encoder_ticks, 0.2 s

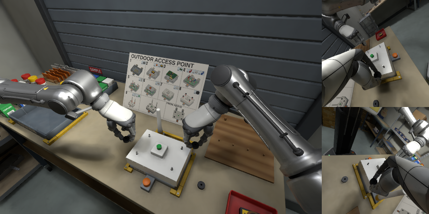R joints 54 54 -39 93 111 -95 -73, 602 -253 128, 0 0 -100, -50 87 0, 9, tips 16 33 134, 17 68 135, 7 48 68, -11 47 60. L joints 71 46 -71 116 81 -52 1, 560 -11 127, 0 0 -100, -12 99 0, 10, tips 16 -32 134, 16 -68 135, 7 -49 68, -11 -47 60. Torso joints 743. Base. Camera 262 -271 573, 71 28 -64, 32 -95 -6
2664,2667,1608,3104,3308,964,1222,9,16,33,134,17,68,135,7,48,68,-11,47,60,2859,2570,1246,3372,2967,1453,2055,10,16,-32,134,16,-68,135,7,-49,68,-11,-47,60,743,0,0,2048

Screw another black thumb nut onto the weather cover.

2682,2629,1597,3104,3292,976,1255,0,16,46,130,19,55,131,7,48,68,-11,47,60,2869,2523,1238,3364,2929,1448,2103,0,16,-45,130,19,-55,131,7,-49,68,-11,-46,60,743,0,0,2048
